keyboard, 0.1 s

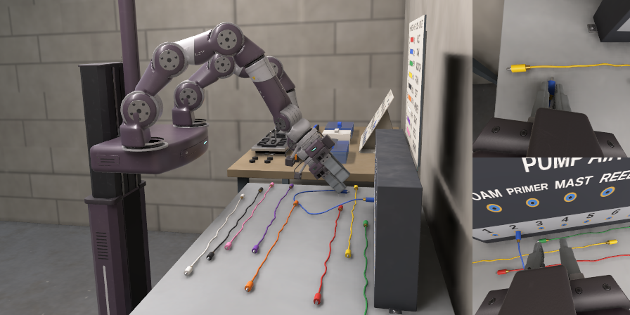R 286 356 1353, 66 71 -25, -26 -9 -96, 29. L 349 492 1695, 62 71 -33, -47 1 -88, 13. Base. Camera 510, -1 21 98, 100 3 0

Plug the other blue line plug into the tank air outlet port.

L> a1 r5 s1 x13
